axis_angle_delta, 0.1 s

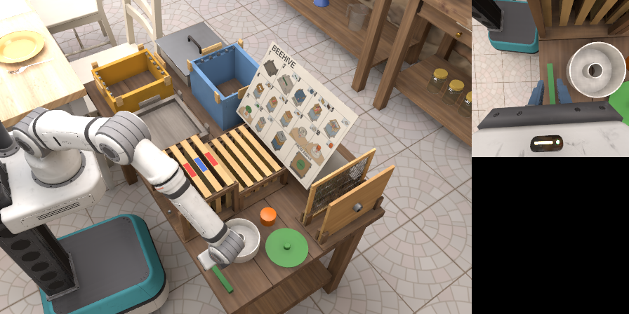R 392 -431 82, -7 36 -93, 98 20 0, 26. Base. Camera 225 -966 1288, 26 56 -79, 91 -42 0

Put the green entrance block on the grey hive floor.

position: 0.0 0.0 -1.4
base: 0.0 0.0 0.0
